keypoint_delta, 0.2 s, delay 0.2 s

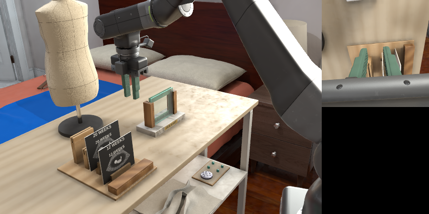R -108 398 976, 0 100 1, 79 0 -61, 26. Camera 1374, -2 42 91, 100 4 0

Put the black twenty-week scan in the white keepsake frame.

R455490420498501499499501499
